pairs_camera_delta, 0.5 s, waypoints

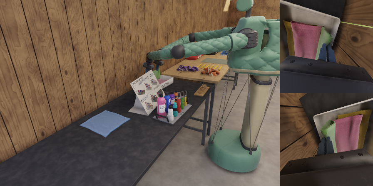R 202 -278 2201, -14 83 53, 75 44 -49, 4. L 76 -213 2064, -15 83 53, -75 -45 48, 5. Base. Camera 774, -5 -92 -39

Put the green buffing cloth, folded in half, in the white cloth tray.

R: position x=+64 y=+71 z=-26 rotation rx=+0.2 ry=-0.2 rz=+0.4 grip=-4 | L: position x=+63 y=+71 z=-26 rotation rx=-0.2 ry=+0.5 rz=+0.0 grip=+1 | base forward=+0 left=+0 turn_left=+0.0
